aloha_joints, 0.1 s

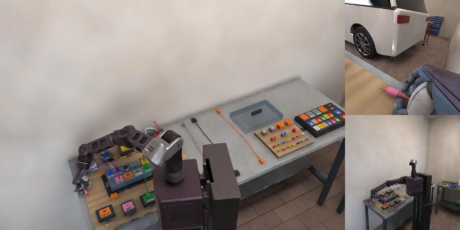R joints 59 56 -82 53 141 -62 -52, 493 -307 11, -30 45 -84, 83 55 0, 7, tips 14 25 90, 15 53 92, 5 37 62, -8 34 55, -18 33 50. Torso joints 692. Base. Camera 61 678 1311, -2 -76 -65, -100 8 -6
[1.022, 0.984, -1.434, 0.927, 2.467, -1.075, -0.909, 0.09, 0.014, 0.025, 0.090, 0.015, 0.053, 0.092, 0.005, 0.037, 0.062, -0.008, 0.034, 0.055, -0.018, 0.033, 0.050, 0.692, 0.000, 0.000, 0.000]

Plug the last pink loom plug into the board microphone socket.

[1.022, 0.985, -1.434, 0.927, 2.467, -1.075, -0.909, 0.01, 0.014, 0.029, 0.090, 0.016, 0.048, 0.092, 0.005, 0.037, 0.062, -0.008, 0.034, 0.055, -0.018, 0.033, 0.049, 0.692, 0.000, 0.000, 0.000]
